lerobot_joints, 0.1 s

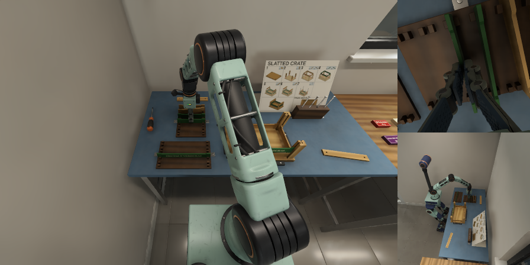R joints -18 52 0 80 0 48 -72, 591 180 43, 1 0 -100, 100 0 1, 5. Torso joints 368. Base. Head 0 53. Camera -5 135 688, 61 0 -79, 0 -100 0
{"j1.pos": -18.0, "j2.pos": 51.7, "j3.pos": -0.3, "j4.pos": 80.2, "j5.pos": 0.1, "j6.pos": 47.7, "j7.pos": -72.4, "grip.pos": 3, "t1.pos": 367.9, "forward.pos": 0.0, "left.pos": 0.0, "turn_left.pos": 0.0, "pan.pos": 0.0, "tilt.pos": 52.6}

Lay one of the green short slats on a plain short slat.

{"j1.pos": -18.0, "j2.pos": 50.7, "j3.pos": -0.2, "j4.pos": 80.4, "j5.pos": 0.0, "j6.pos": 48.5, "j7.pos": -72.3, "grip.pos": 0, "t1.pos": 367.9, "forward.pos": -0.1, "left.pos": -0.2, "turn_left.pos": 0.0, "pan.pos": 0.1, "tilt.pos": 52.6}
